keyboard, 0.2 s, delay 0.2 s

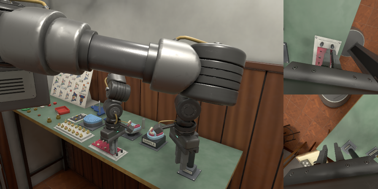R 142 449 583, 0 100 1, -31 -1 95, 23. L -114 562 806, 0 100 0, -59 0 -80, 6. Base. Camera 587, 1 34 94, 100 -2 0

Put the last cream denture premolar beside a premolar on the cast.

L> d5 r34 w7 q3 x6
